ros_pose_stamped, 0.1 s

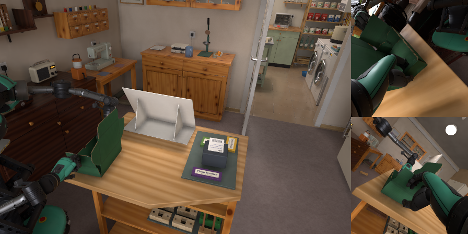R 478 -159 94, 28 60 -75, 23 71 66, 40, tips 15 19 124, 24 74 125, 6 74 125, -10 40 66, -21 39 60. L 571 110 39, 15 8 -99, 45 88 14, 4, tips 15 -44 123, 24 -65 125, 6 -62 123, -10 -44 55, -22 -42 51. Base. Camera 801 -950 791, 11 86 -49, 99 -11 3
right_pose: {position: {x: 0.4785, y: -0.1595, z: 0.0940}, orientation: {x: 0.158, y: 0.921, z: 0.343, w: 0.091}}
right_gripper: {position: 0.0401}
right_thumb: {thumb_x: 0.0150, thumb_y: 0.0190, thumb_z: 0.1243}
right_index: {index_x: 0.0235, index_y: 0.0740, index_z: 0.1253}
right_middle: {middle_x: 0.0064, middle_y: 0.0742, middle_z: 0.1255}
right_ring: {ring_x: -0.0097, ring_y: 0.0404, ring_z: 0.0661}
right_little: {little_x: -0.0212, little_y: 0.0390, little_z: 0.0595}
left_pose: {position: {x: 0.5712, y: 0.1105, z: 0.0390}, orientation: {x: 0.236, y: 0.968, z: 0.057, w: 0.065}}
left_gripper: {position: 0.0044}
left_thumb: {thumb_x: 0.0150, thumb_y: -0.0442, thumb_z: 0.1233}
left_index: {index_x: 0.0235, index_y: -0.0648, index_z: 0.1246}
left_middle: {middle_x: 0.0063, middle_y: -0.0624, middle_z: 0.1231}
left_ring: {ring_x: -0.0101, ring_y: -0.0437, ring_z: 0.0553}
left_little: {little_x: -0.0219, little_y: -0.0417, little_z: 0.0507}
base: {forward: 0.0000, left: 0.0000, turn_left: 0.000}

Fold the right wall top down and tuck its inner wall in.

right_pose: {position: {x: 0.4891, y: -0.1319, z: 0.0998}, orientation: {x: 0.158, y: 0.923, z: 0.338, w: 0.091}}
right_thumb: {thumb_x: 0.0157, thumb_y: 0.0194, thumb_z: 0.1243}
right_index: {index_x: 0.0240, index_y: 0.0744, index_z: 0.1255}
right_middle: {middle_x: 0.0059, middle_y: 0.0743, middle_z: 0.1255}
right_ring: {ring_x: -0.0097, ring_y: 0.0404, ring_z: 0.0662}
right_little: {little_x: -0.0210, little_y: 0.0391, little_z: 0.0591}
left_pose: {position: {x: 0.5714, y: 0.1119, z: 0.0311}, orientation: {x: 0.236, y: 0.968, z: 0.059, w: 0.061}}
left_gripper: {position: 0.0000}
left_thumb: {thumb_x: 0.0159, thumb_y: -0.0660, thumb_z: 0.1131}
left_index: {index_x: 0.0224, index_y: -0.0554, index_z: 0.1221}
left_middle: {middle_x: 0.0057, middle_y: -0.0530, middle_z: 0.1188}
left_ring: {ring_x: -0.0101, ring_y: -0.0434, ring_z: 0.0564}
left_little: {little_x: -0.0215, little_y: -0.0417, little_z: 0.0509}
base: {forward: 0.0000, left: -0.0001, turn_left: 0.000}
